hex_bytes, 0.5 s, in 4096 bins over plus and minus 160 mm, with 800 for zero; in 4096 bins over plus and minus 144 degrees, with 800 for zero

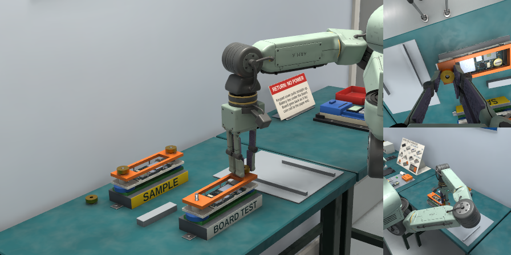R 98 516 1204, 0 100 0, -84 0 -53, 27. Base. Camera 616, -1 33 94, 100 4 0

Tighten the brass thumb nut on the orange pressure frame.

8078028057F9803B8FDB4800800800
